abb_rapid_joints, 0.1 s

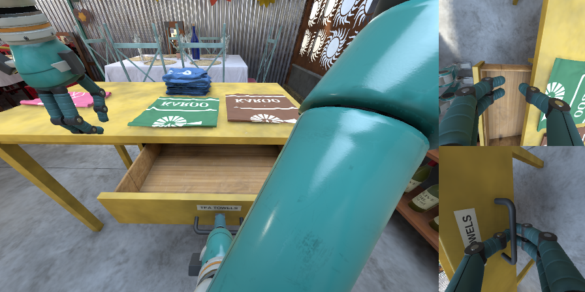R joints 84 2 -130 101 -156 83 152, 342 -1 687, 70 0 -72, -72 1 -70, 0, tips 0 -5 144, 12 5 145, -12 5 146. L joints 113 66 -125 107 -85 45 57, 477 265 899, 17 0 -99, 99 0 17, 22, tips 0 20 145, 12 -19 146, -12 -19 146. Torso joints 484. Base. Head 0 38. Camera 196 0 1053, 79 0 -62, 0 -100 0
T_ROB_R: MoveAbsJ [83.9,2.3,-129.8,101.4,-155.7,83.2,151.9], vmax, fine, tool0;
T_ROB_R: g_MoveTo 0.0;
T_ROB_R: Set_thumb [0.0,-5.4,144.1];
T_ROB_R: Set_index [11.5,4.7,145.3];
T_ROB_R: Set_middle [-11.5,4.6,145.7];
T_ROB_L: MoveAbsJ [112.9,65.6,-125.2,106.8,-84.9,45.4,57.1], vmax, fine, tool0;
T_ROB_L: g_MoveTo 22.2;
T_ROB_L: Set_thumb [0.0,20.1,145.3];
T_ROB_L: Set_index [11.5,-19.2,146.3];
T_ROB_L: Set_middle [-11.5,-19.2,146.4];
Set_torso [484.4];
Set_base [0.0,0.0,0.0];
Set_head [0.0,38.1];

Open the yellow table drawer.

T_ROB_R: MoveAbsJ [83.8,2.2,-129.8,103.1,-155.4,84.4,152.4], vmax, fine, tool0;
T_ROB_R: Set_thumb [0.0,15.5,131.5];
T_ROB_R: Set_index [11.5,-10.8,136.7];
T_ROB_R: Set_middle [-11.5,-11.7,137.0];
T_ROB_L: MoveAbsJ [113.1,65.7,-125.3,107.2,-85.1,45.5,57.5], vmax, fine, tool0;
T_ROB_L: g_MoveTo 22.3;
T_ROB_L: Set_index [11.5,-19.3,146.2];
T_ROB_L: Set_middle [-11.5,-19.9,146.1];
Set_base [0.1,0.0,0.0];
Set_head [0.0,37.9];
